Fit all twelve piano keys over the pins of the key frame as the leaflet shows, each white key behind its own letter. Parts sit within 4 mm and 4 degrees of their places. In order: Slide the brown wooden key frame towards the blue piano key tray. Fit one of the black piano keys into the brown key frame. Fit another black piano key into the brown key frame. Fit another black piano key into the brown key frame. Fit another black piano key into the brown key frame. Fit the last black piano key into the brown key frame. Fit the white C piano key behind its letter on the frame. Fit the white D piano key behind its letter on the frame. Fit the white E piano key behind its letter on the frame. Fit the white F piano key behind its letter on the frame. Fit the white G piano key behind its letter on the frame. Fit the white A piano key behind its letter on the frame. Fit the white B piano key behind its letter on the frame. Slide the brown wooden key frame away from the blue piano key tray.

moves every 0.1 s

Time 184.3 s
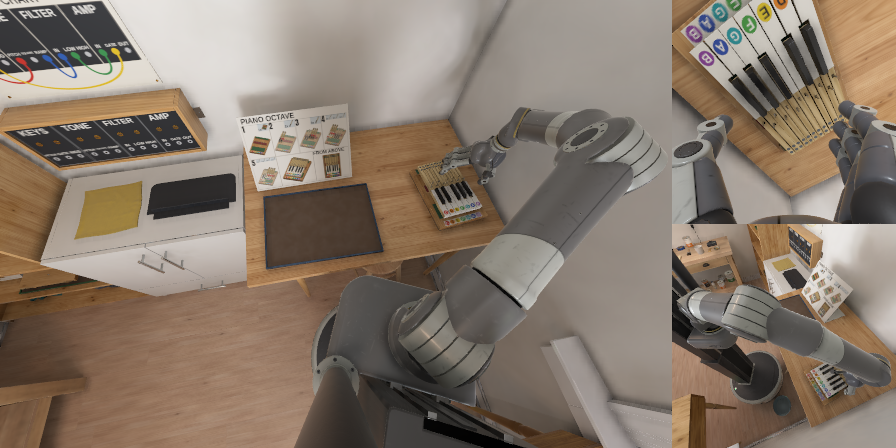C564 R629699402483598513409479535139t500417676i530580678m500580678r470580678e611577316

R498499487501511503500
R498500486501511503500
R497500486501511503500
R498500486500511503500
R498500486501511503500
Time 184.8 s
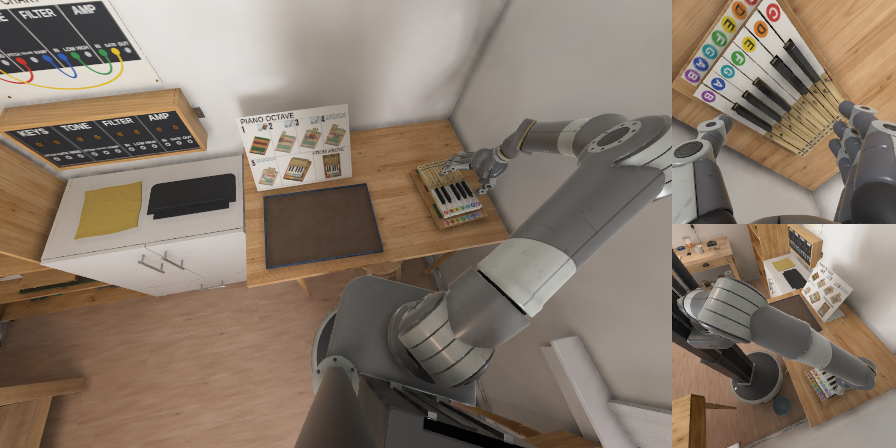C564 R628699395481596518420474553139t500417676i530580678m500580678r470580678e613571309

R498500486501511503500
R497500486501511503500
R498500486501511503500
R498500486501511503500
R498499486502512502500
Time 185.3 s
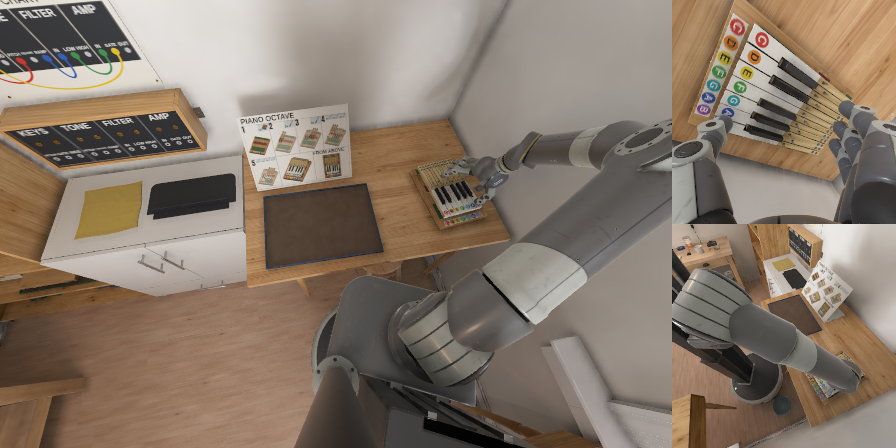C564 R627699387480595525435469569139t500417676i530580678m500580678r470580678e614565303

R497500486502512502500
R497500486502511503500
R497500487502511503500
R497500487502511502500
R497500486502511502500
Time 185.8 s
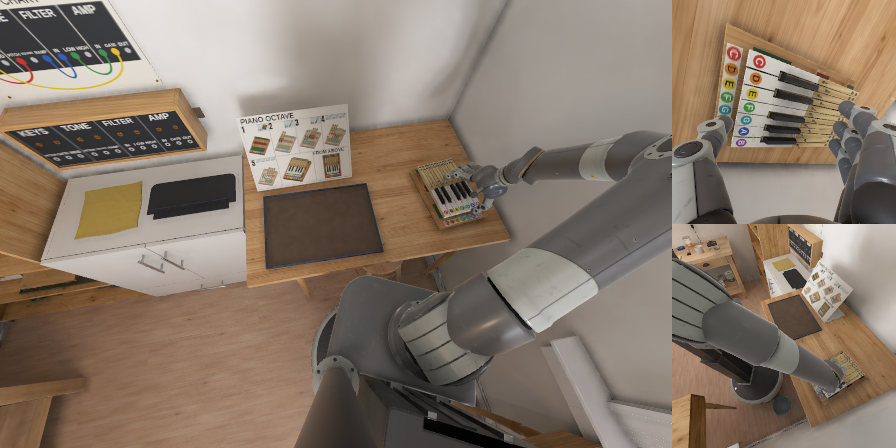C564 R625699380483593533453463580139t500417676i530580678m500580678r470580678e615560296

R497500486502511502500
R498500486502511502500
R498500486502511502500
R497501488502509501500
R498504492501507501500
